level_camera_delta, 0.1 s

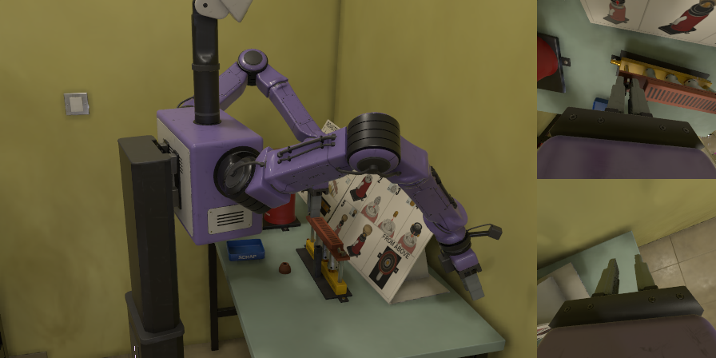R 487 682 1071, 44 90 2, 4 0 -100, 30. L 147 677 1476, 0 100 0, 31 0 -95, 13. Base. Camera 814, 1 36 93, 100 -1 0

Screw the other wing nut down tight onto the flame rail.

R500500500 L500501500500521500487 B500500500
